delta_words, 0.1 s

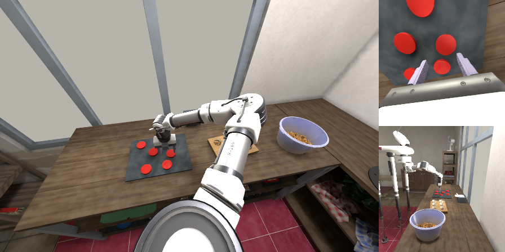R -127 622 411, 0 100 1, 99 0 16, 70. Base. Head -1 45. Camera 1456, 0 71 70, 100 0 0

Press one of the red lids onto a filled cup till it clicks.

R right 0 B490464534
